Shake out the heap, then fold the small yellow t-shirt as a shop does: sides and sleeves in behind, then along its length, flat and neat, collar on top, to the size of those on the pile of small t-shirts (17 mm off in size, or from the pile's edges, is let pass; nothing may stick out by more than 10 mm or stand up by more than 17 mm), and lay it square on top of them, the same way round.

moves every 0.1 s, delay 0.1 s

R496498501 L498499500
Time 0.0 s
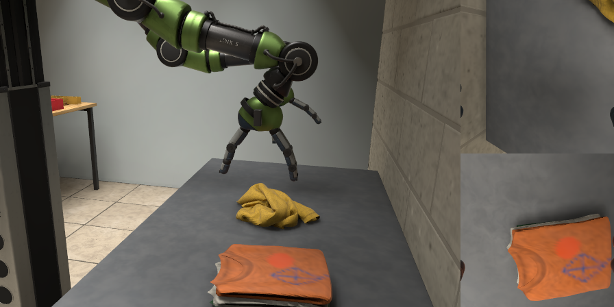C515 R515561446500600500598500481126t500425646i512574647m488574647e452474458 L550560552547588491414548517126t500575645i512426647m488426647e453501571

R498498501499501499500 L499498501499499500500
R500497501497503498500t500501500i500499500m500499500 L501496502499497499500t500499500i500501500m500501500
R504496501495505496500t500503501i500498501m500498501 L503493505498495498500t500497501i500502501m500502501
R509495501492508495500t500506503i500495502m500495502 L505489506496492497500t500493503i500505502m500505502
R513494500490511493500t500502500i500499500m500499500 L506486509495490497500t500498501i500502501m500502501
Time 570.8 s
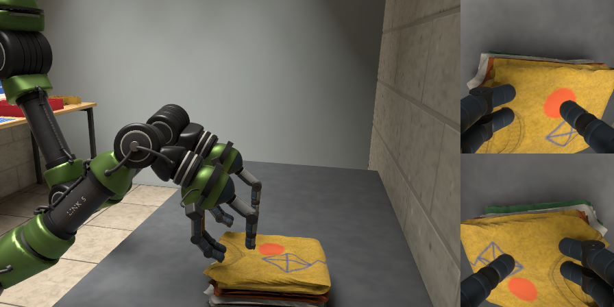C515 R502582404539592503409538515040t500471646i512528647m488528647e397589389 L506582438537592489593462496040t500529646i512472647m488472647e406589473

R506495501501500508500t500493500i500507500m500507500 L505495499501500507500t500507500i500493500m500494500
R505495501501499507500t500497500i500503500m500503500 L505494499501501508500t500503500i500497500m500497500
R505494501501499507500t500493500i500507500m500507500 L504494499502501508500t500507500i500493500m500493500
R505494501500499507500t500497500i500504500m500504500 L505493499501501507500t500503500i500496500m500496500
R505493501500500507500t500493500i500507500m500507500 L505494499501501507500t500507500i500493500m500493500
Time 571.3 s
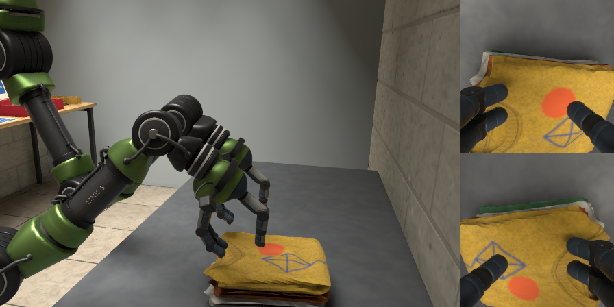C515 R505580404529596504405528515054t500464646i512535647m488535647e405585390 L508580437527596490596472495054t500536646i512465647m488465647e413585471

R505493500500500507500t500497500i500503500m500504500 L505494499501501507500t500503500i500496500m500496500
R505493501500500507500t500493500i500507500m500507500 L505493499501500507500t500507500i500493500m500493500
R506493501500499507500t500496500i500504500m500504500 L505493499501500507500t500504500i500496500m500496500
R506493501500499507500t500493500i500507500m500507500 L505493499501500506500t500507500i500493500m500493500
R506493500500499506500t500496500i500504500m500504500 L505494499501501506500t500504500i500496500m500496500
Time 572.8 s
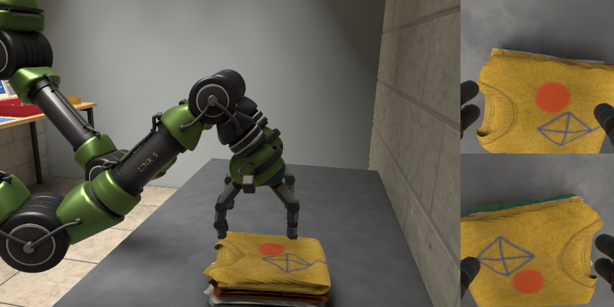C515 R512574405502600506401501512104t500439646i512560647m488560647e425569392 L515574436500600494600499492104t500561646i512440647m488440647e432570466

R504496500 L505496500501500504500
R503497500500500503500m500502500 L503497500501500503500
L502498500500500502500
L500498500
hold
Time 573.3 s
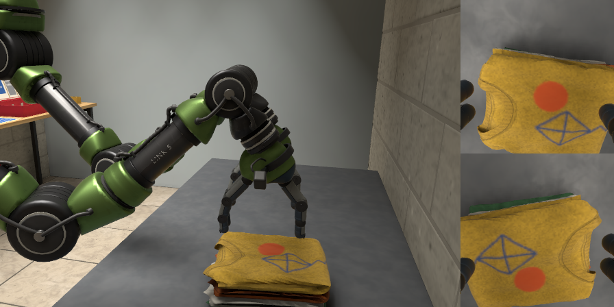C515 R514573405496600506401495512112t500435645i512564646m488564647e428565392 L517573436495600496600505492111t500565646i512436647m488437647e436566465

hold
R494499500 L494499501500500499500t500501500i500499500m500499500
R489499500500500498500t500498501i500501501m500502500 L489499501500500498500t500502500i500498500m500497500
R480499500500500497500 L481499502500500497500
R473498500500500495500t500497500i500503500m500503500 L474498503500500495500t500503500i500497500m500497500
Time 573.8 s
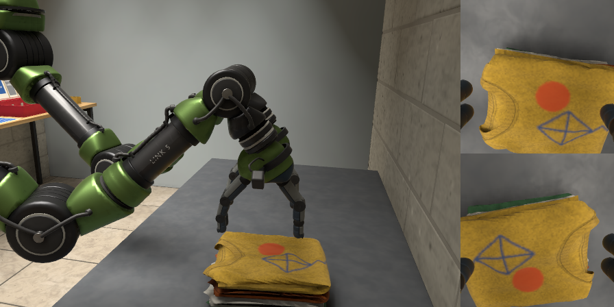C515 R513573405497600506401496512115t500434646i512565647m488565647e428566392 L516573436495600495600504492115t500566646i512435647m488435647e435566465

R466498500499500494500i500502500 L466498504500500494500
R460499500499500493500t500497500i500503500m500502500 L460498505500500493500t500503500i500497500m500498500
R457499500499500493500t500498500 L457499505499499493500
R455499500499501493500t500497500i500503500m500503500 L456499505499499493500t500502500i500498500m500497500
R456498500499501493500m500502500 L456499505499499493500
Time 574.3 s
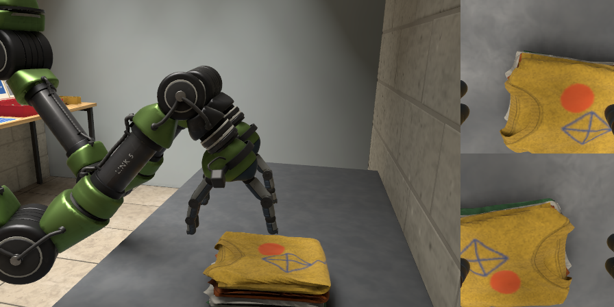C515 R499573405505600505401505513122t500430646i512569647m488569647e418575392 L503572438504600495600495492123t500570646i512431647m488431647e426575466

R455499501499501493500t500497500i500503500m500503500 L456499505500500493500t500503500i500497500m500497500
R455499500499500493500 L456499506500500493500
R456499500499500493500t500498500i500502500m500502500 L456499506500500493500t500503500i500497500m500498500
R459499500499500493500 L459499505500499493500t500501500i500499500
R463499500499501494500t500499500i500501500m500501500 L463499504500499494500t500501500i500499500m500499500
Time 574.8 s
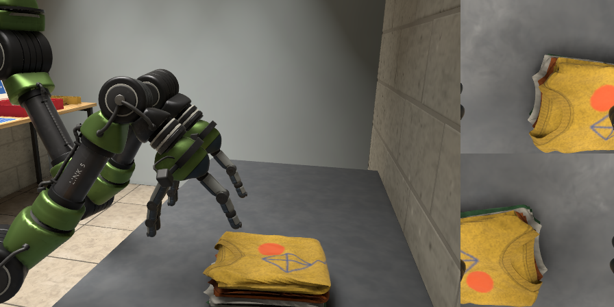C515 R483572405516599503402515513126t500426645i512573647m488573646e404585392 L486572440514599494599485493126t500575646i512426647m488427647e412585469

R470499500499501496500 L470499504
R477499500499500497500 L477499503500500497500
R486499500
R492499500500500499500
hold
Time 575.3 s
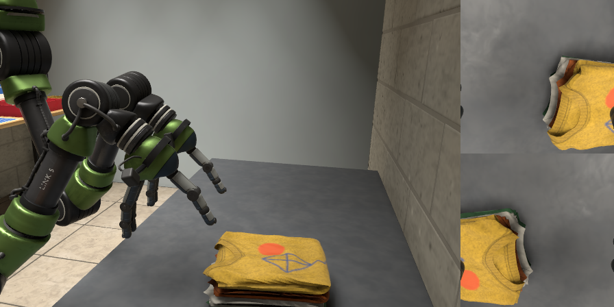C515 R473572405521598502403521513126t500425645i512574646m488574646e395590391 L476572441520598494598480493126t500575646i512426647m488426647e403590471

L498500500
hold
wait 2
R498497499500500499500 L498496502500500499500
R497493497500500498500 L497493504500500498500
R494488494499501497500 L495487506500499496500
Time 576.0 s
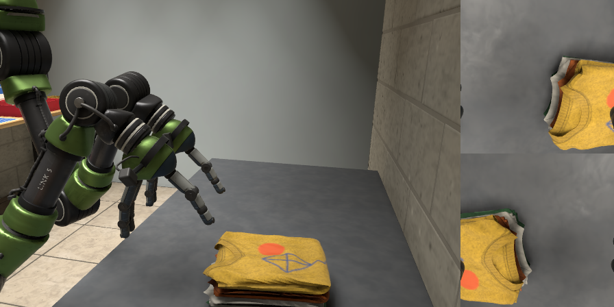C515 R473572405522598503403521514126t500425645i512574646m488574646e394590391 L476572441520598494598479493126t500575646i512426647m488426647e403590471

R492483492499501496500 L493483509500499495500
R490478490499501494500 L492478511500499494500
R489474488499501493500 L491474513499499493500
R488472486499501493500 L491472513499498493500
R488472486499502493500 L490472514500498493500
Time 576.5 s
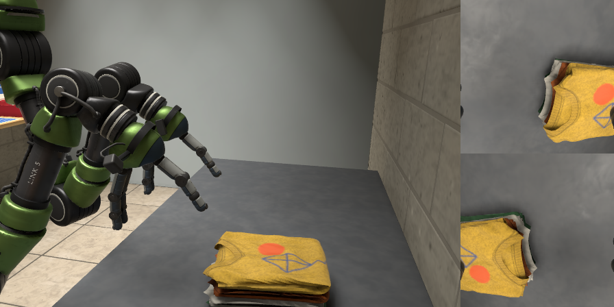C515 R470564401528596501405528514126t500425645i512574646m488574646e395590391 L474564445527596493596472495126t500575646i512426647m488426647e403590471

R488473487499502493500 L490473513500498493500
R489476488499502494500 L491476512500499494500
R491480491499501495500 L493480509500499495500
R493485493499501496500 L495485507500499496500
R495491496 L496491504
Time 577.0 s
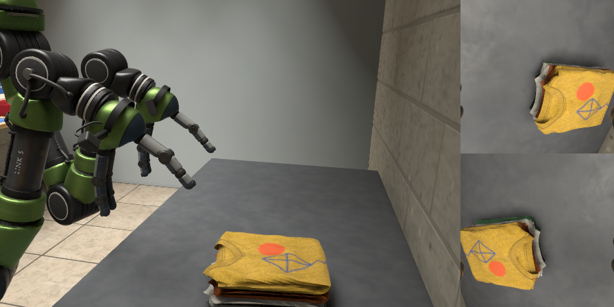C515 R466555397536593499408536516126t500425645i512574646m488574646e397589391 L471555450535593494593464497126t500575646i512426647m488426647e405588470

hold
hold
hold
L499499501
hold
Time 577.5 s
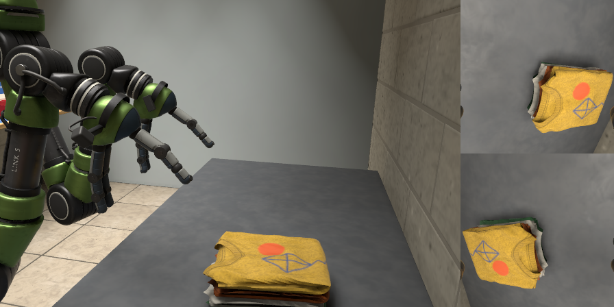C515 R465553396538593499409537516126t500425645i512574646m488574646e398588391 L471553450537593494593463497126t500575646i512426647m488426647e406588470

hold
hold
hold
hold
hold
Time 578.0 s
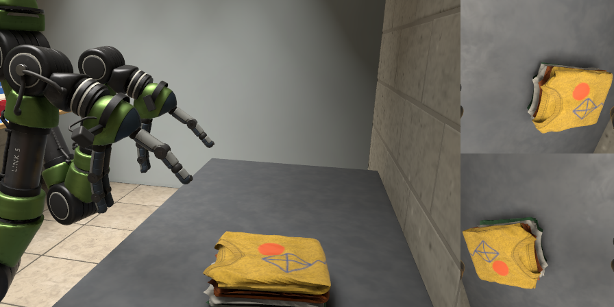C515 R465553396538593499409537516126t500425645i512574646m488574646e398588391 L471553451537593494593463497126t500575646i512426647m488426647e406588470

done
